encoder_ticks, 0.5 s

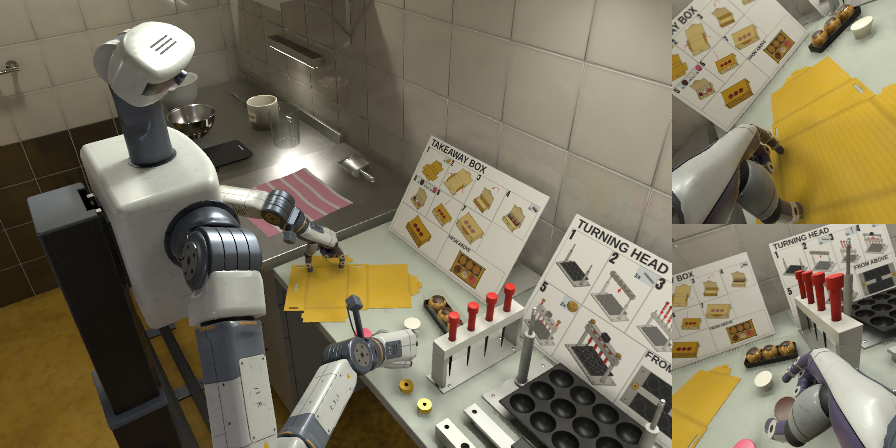R joints -24 43 -18 127 -6 -32 105, 418 -188 58, 40 68 -62, 86 -51 0, 34, tips 14 13 125, 15 80 125, 7 44 74, -10 40 66, -21 39 60. L joints 17 48 -49 119 22 -59 36, 445 161 15, 1 0 -100, -92 39 -1, 45, tips 11 -6 125, 15 -88 125, 6 -44 73, -10 -41 64, -22 -39 58. Torso joints 795. Base. Camera -112 -909 953, 41 73 -55, 85 -52 -6
1772,2541,1846,3488,1975,1685,3247,34,14,13,125,15,80,125,7,44,74,-10,40,66,-21,39,60,2241,2589,1489,3402,2299,1375,2460,45,11,-6,125,15,-88,125,6,-44,73,-10,-41,64,-22,-39,58,795,0,0,2048

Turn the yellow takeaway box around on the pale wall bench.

1773,2542,1846,3488,1975,1684,3246,34,14,12,125,15,81,125,7,43,73,-10,40,66,-21,39,60,2172,2527,1510,3444,2143,1251,2614,48,15,-3,125,15,-89,125,6,-44,72,-10,-41,64,-21,-39,58,795,0,0,2048
